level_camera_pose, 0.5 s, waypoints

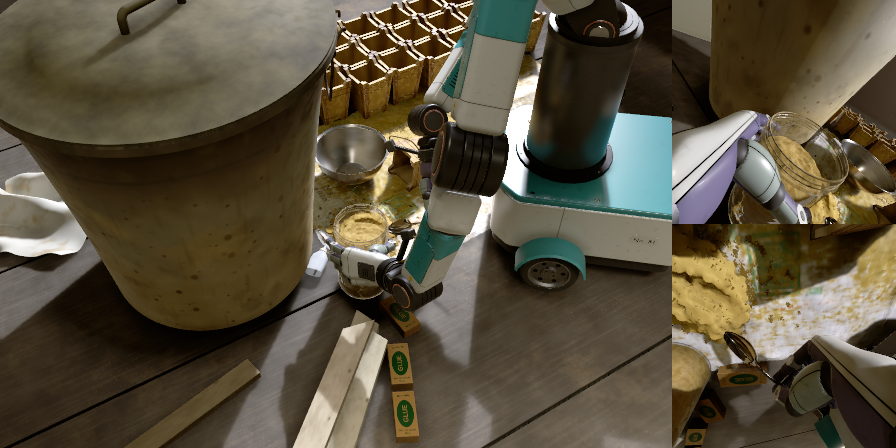R 160 1118 1061, -11 35 -93, 38 88 29, 0, tips 16 41 121, 24 53 121, 6 55 122, -8 29 64, -17 31 56. L 4 1070 962, 5 44 90, 100 -6 -2, 93, tips 11 11 120, 22 -113 114, 3 -106 122, -13 -105 119, -28 -97 101. Camera 1204, -3 72 69, 100 4 0
R540780515489535407538588529000t500500500i500500500m500500500r500500500l500500500 L501768490505544590600494498093t500500500i500500500m500500500r500500500l500500500

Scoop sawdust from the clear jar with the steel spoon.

R536790512480533408535590525000t503512495i498493498m500496498r500500499l501500501 L501767490505544590600494498092t500496500i500499500m501508502r500501500
